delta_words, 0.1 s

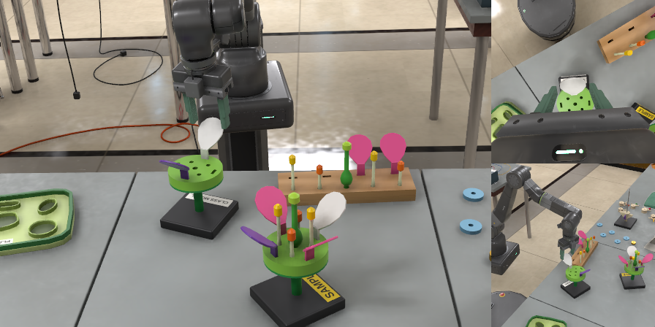R -113 678 1370, 6 99 11, 90 -1 -43, 63. Camera 878, -3 50 87, 100 6 0

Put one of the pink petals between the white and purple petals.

R right 14 up 20 away 2 ccw 1
